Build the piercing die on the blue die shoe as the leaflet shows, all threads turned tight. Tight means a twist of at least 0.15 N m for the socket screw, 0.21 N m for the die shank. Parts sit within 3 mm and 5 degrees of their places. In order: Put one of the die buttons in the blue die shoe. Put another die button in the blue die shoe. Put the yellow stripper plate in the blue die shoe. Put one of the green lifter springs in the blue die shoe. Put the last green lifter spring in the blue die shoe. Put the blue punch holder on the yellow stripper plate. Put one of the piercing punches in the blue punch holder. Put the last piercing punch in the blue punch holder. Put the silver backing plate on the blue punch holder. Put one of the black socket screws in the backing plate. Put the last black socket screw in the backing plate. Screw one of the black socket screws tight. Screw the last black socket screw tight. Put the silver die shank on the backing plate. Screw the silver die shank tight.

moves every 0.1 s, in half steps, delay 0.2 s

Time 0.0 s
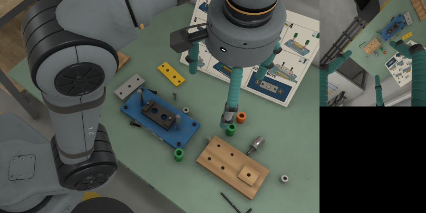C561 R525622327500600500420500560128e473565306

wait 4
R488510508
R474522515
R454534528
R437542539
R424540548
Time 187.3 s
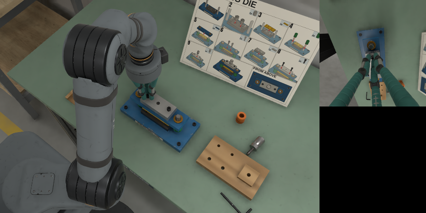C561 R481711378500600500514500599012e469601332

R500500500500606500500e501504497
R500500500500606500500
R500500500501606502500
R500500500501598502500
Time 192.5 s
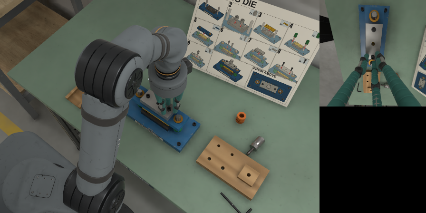C561 R497709365500600500487500599025e476601322

R500500500
hold
hold
hold
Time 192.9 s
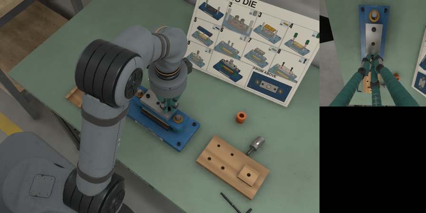C561 R497709365500600500487500599013e476601322

hold
hold
R500500500500508500500
R500500500500548500500
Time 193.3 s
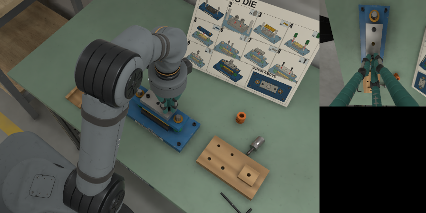C561 R497709365500600500487500599012e476601322

R500500500500592500500
R500500500500612500500
R500500500500614500500
R500500500500614500500
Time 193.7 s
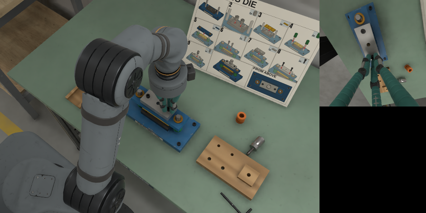C561 R497709365500600500534500594012e476601323

R500500500500616500500e499502496
R500500500500616500500
R500500500502616499500
R500500500500616500500
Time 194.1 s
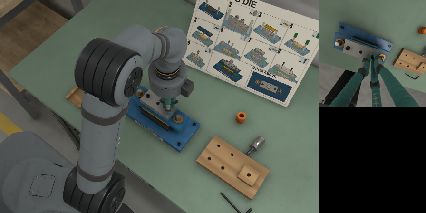C561 R497709365500600500594500534012e476601323

R500500500500608500500
R500500500500568500500
hold
hold
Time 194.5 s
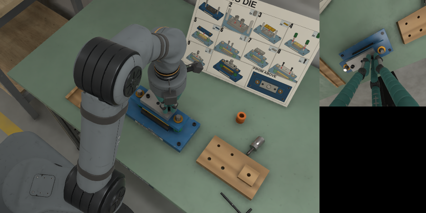C561 R497709365500600500589500455012e475600323

hold
R500500500500450500510
R500500500500402500508
R500500500500384500500
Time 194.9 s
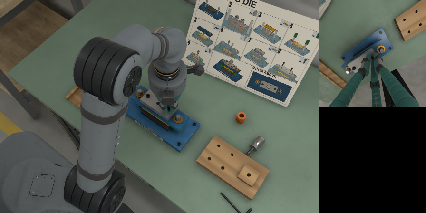C561 R497709365500600500590500456012e475600323

R500500500499382498500
R500500500499384498500
R500500500500384500500
R500500500498382501500
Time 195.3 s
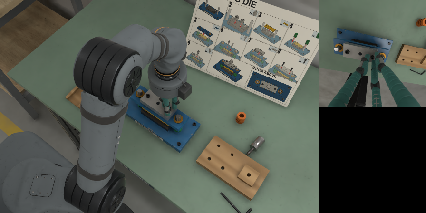C561 R497709365501600500591499541020e475600323

R500500500500382500500e502504496
R500500500500384500500
R501500497500384500500
R500500500500382500500
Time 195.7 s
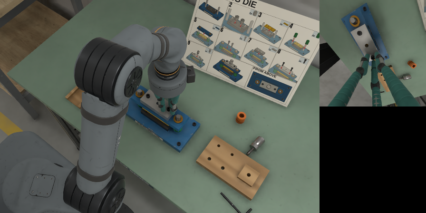C561 R497709365500600500526500597020e476601323

R501500502500382500500
R500500500499384498500
R500500500499384498500
R500500500500382500500
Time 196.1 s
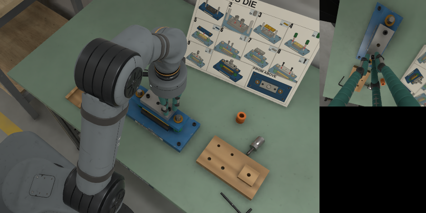C561 R497709365500600500441500581020e476601322

R500500500498384501500
R500500500497384499500e499506496
R500500500499382498500
R499500498500384500500
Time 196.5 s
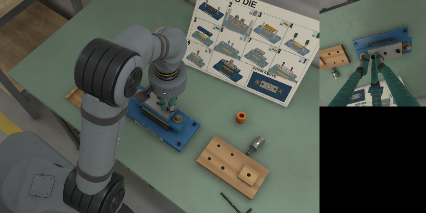C561 R497709365500600500400500505020e476600322

R500500500498384501500
R501500502498382501500
R500500500500382500500
R499500498500384500500
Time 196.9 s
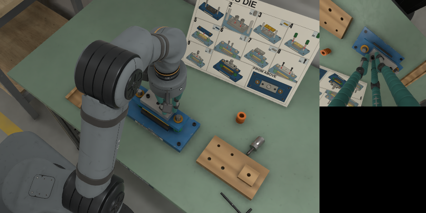C561 R497709365500600500434500425020e476601322

R500500500499384498500
R501500502499384498500
R500500500500390500500
R500500500500432500500
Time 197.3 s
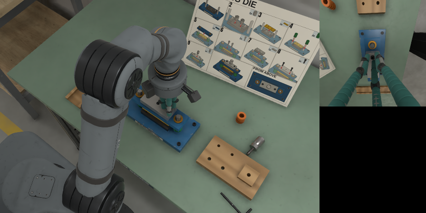C561 R497709365500600500505500400020e476601322

R500500500500478500500
hold
R500500500500500500500
hold
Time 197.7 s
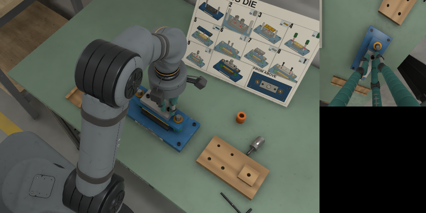C561 R497709365500600500555500416020e476601322

R500500500500508500480
R500500500500550500500
R500500500500594500500
R500500500500612500500e499504496
R500500500500614500500
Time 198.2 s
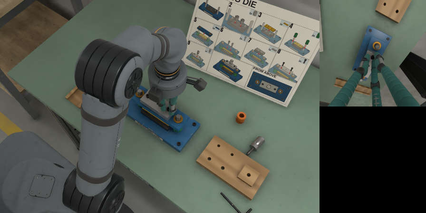C561 R497709365500600500541500409015e476601322

R500500500502616499500
R500500500500616500500
R500500500501616502500
R500500500501616502500
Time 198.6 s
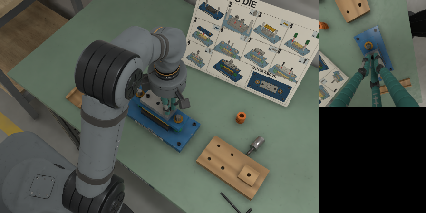C561 R497709365501600500457500410011e476601322

R500500500501616502500
R500500500500616500500
R500500500502616499500e499504496
R500500500503616501500
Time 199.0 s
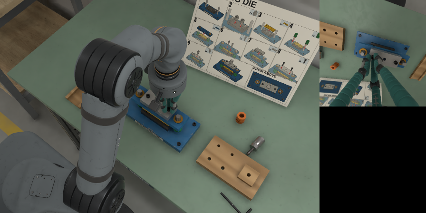C561 R497710365500600500403500476011e476601323

R500500500503616501500
R500500500500614500500
R500500500500614500500
R500500500501616502500
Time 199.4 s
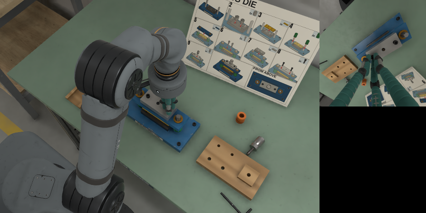C561 R497710365500600500420500560011e476601322

R500500500501616502500
R500500500500616500500
R500500500500616500500e499502496
R500500500502616499500
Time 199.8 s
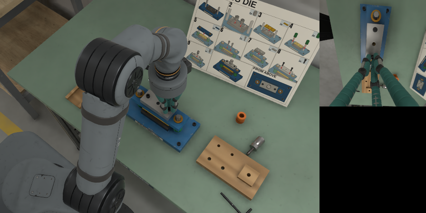C561 R497710365500600500495500600011e476601323

R500500500502616499500
R500500500500614500500
R500500500500616500500
R500500500500616500500
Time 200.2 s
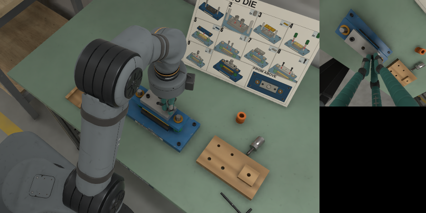C561 R497710365500600500574500568011e476601323

R500500500501616502500
R500500500501608502500e501504494
R500500500500566500500
R500500500500522500500
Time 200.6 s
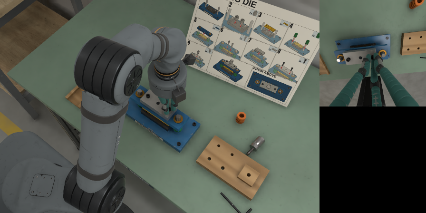C561 R497710365500600500599500486011e476600323

hold
hold
R500500500500450500510
R500500500500402500508
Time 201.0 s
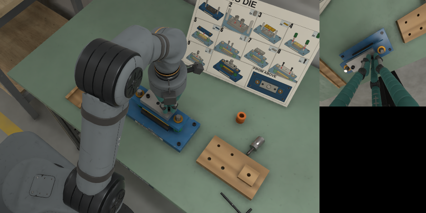C561 R497710365500600500591500458011e476601323

R500500500500386500500
R500500500499384498500
R500500500499384498500
R500500500500384500500
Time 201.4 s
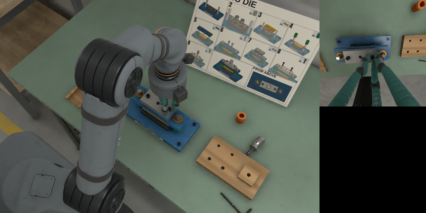C561 R497710365500600500599500515019e476601323

R500500500500384500500
R500500500500384500500
R500500500498386501500
R500500500497386499500
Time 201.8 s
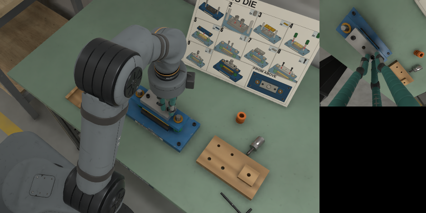C561 R497710365500600500551499586019e476601323

R500500500500384500500
R500500500500384500500
R502500499500384500500
R500500500500384500500
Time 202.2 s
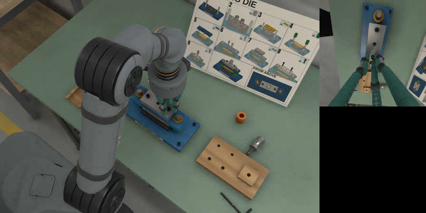C561 R497710365500600500467500594019e476601323

R500500500500386500500e501504494
R500500500499386498500
R499500498499384498500
R498500501498384501500
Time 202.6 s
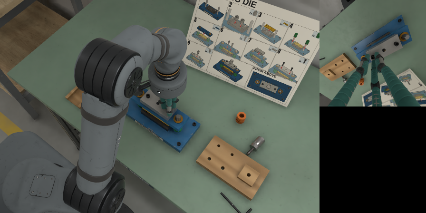C561 R497710365500600500406500534019e476601322

R501500502498384501500
R503500501500384500500
R500500500500384500500
R499500498499386498500
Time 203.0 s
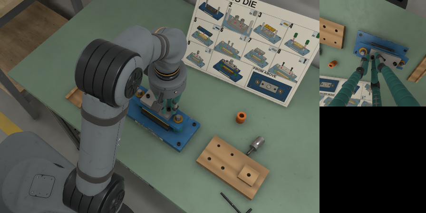C561 R497710365500600500414500449019e476601322

R500500500499384498500
R500500500500384500500
R500500500500384500500
R500500500499394498500
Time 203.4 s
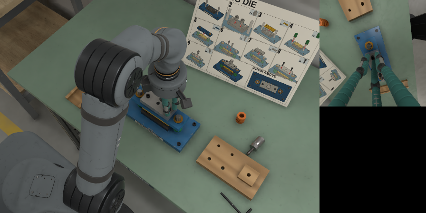C561 R497710365500600500484500401019e476601323

R500500500499434498500
R500500500500476500500
hold
hold
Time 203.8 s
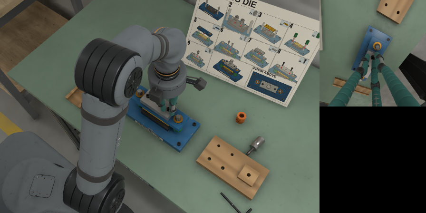C561 R497710365501600500554500416019e476601323

R500500500500550500480e500506493
R500500500500598500500
R500500500501616502500
R500500500501616502500
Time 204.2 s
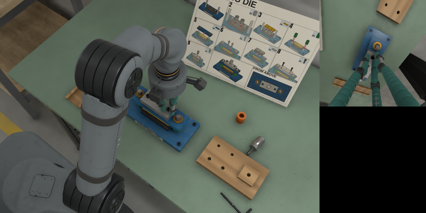C561 R497710365500600500542500409018e476601322

R500500500500616500500
R500500500500616500500
R500500500500616500500
R500500500501616502500
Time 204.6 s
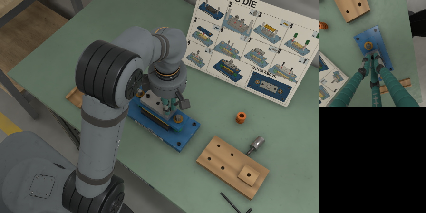C561 R497710365500600500457500410012e476601322

R500500500501616502500
R500500500500614500500
R500500500500614500500e499504496
R500500500502616499500
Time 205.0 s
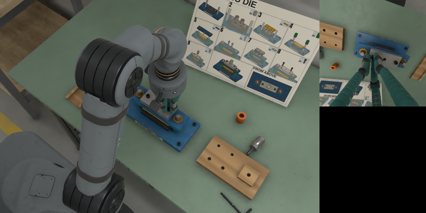C561 R497710365500600500403500476011e476601323

R500500500502616499500
R500500500501616502500
R500500500501616502500
R500500500502616499500
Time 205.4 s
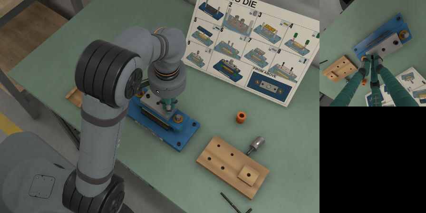C561 R497710365501600500419501559011e476601323

R500500500502616499500
R500500500500616500500
R500500500501616502500e502504496
R500500500503616501500
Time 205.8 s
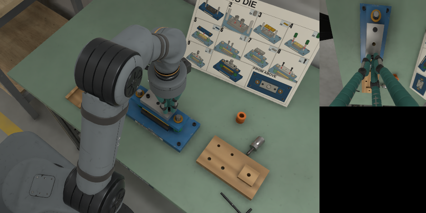C561 R497710365500600500495500600011e476601323

R500500500502614499500
R500500500500614500500
R500500500500616500500
R500500500500616500500
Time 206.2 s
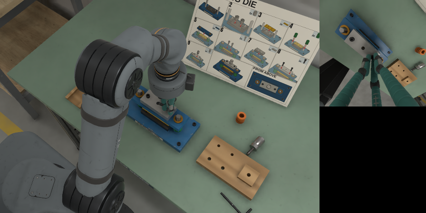C561 R497710365500600500573499568011e476601323

R500500500501616502500
R500500500501608502500
R500500500500566500500
R500500500500522500500
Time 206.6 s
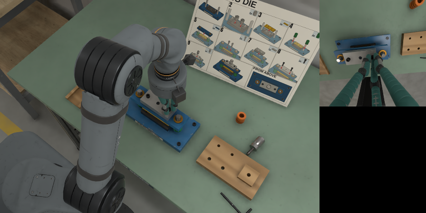C561 R497710365500600500599500486011e476600323

R500500500500504500500
hold
hold
R500500500500450500510
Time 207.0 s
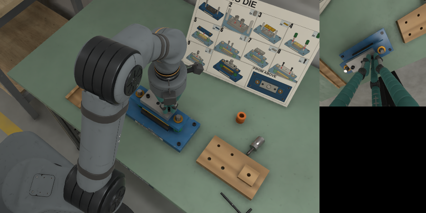C561 R497710365500600500591500458011e476600323

R500500500500402500508e501506494
R500500500500386500500
R502500499500384500500
R500500500500384500500
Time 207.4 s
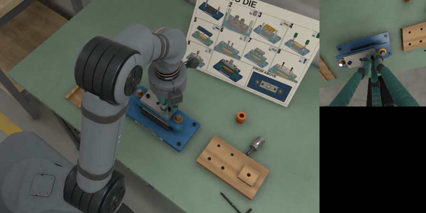C561 R497710365500600500600500493018e476601323

R500500500499384498500
R500500500499384498500
R500500500500384500500
R500500500500386500500
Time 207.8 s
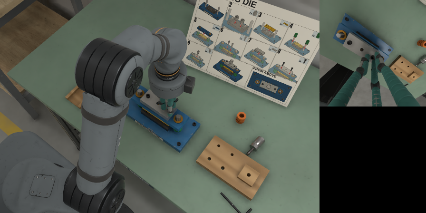C561 R498710365500600500569500572019e476601323

R500500500500386500500
R500500500498384501500
R500500500497384499500
R500500500500384500500
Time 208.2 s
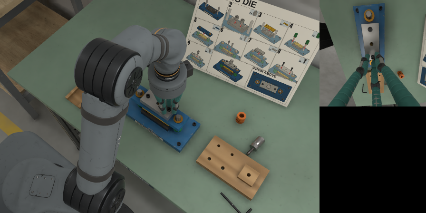C561 R497710365500600500488500599019e476601323

R498500501500384500500e500506493
R500500500500386500500
R502500499500386500500
R500500500500384500500
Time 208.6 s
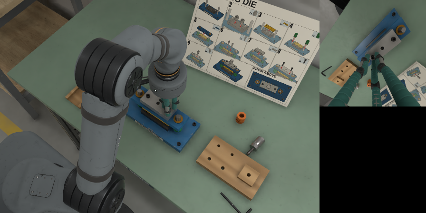C561 R497710365500600500416500554019e476601322

R500500500499384498500
R500500500499384498500
R500500500497384499500
R500500500498386501500
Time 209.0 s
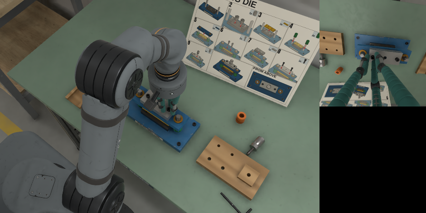C561 R497710365500600500405500469019e476601322

R501500502500386500500
R500500500500384500500
R500500500499384498500
R500500500499384498500
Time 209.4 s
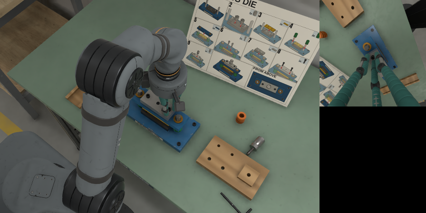C561 R497710365500600500463500407019e476601322

R500500500500392500500
R500500500500434500500
R500500500500478500500
hold
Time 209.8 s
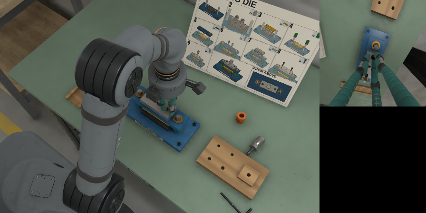C561 R497710365500600500546500411019e476601323

hold
R500500500500550500480e501506497
R500500500500598500500
R502500499500614500500
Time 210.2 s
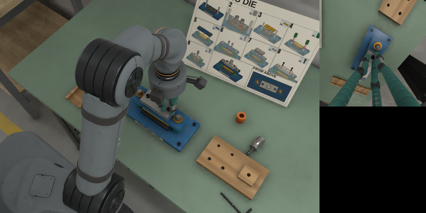C561 R497710365500600500555500416020e476601323

R500500500500616500500
R500502500500616500500
R500502500503616501500
R500500500501616502500
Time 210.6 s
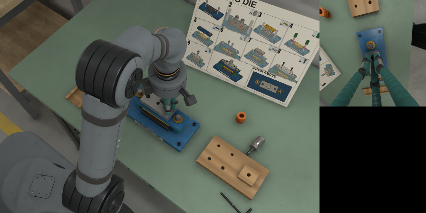C561 R497710365500600500489500401012e476601323

R500500500501616502500
R500500500500616500500e499504496
R500500500500614500500
R500500500501614502500
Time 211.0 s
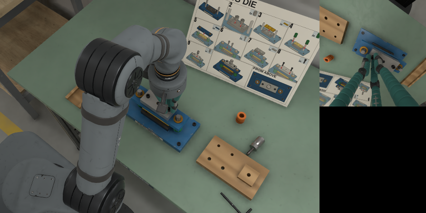C561 R497710365500600500411500455011e476601323

R500500500503616501500
R500500500502616499500
R500500500500616500500
R500500500501616502500
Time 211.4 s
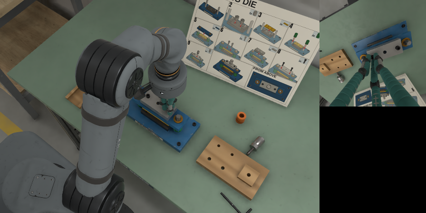C561 R497710365500600500408500540011e476601322

R500500500501616502500
R500502500500616500500e501504497
R500502500500616500500
R500502500502616499500
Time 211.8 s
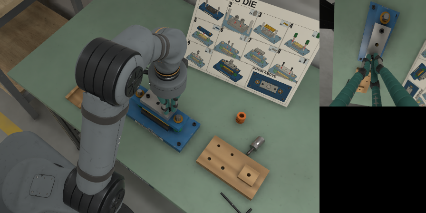C561 R497710365500600500473500596011e476601323

R500502500502616499500
R500502500500614500500
R500502500501614502500
R500502500501616502500
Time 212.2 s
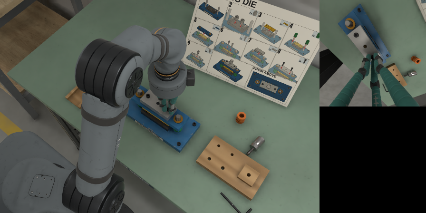C561 R497710365500600500557500582011e476601323

R500502500500616500500
R500502500500616500500
R500502500500608500500e499502498
R500500500500566500500
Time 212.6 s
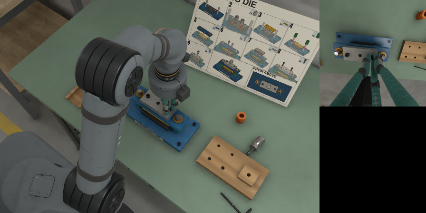C561 R497710365500600500600500508011e476601323

R500500500500522500500
hold
hold
R500500500500450500510
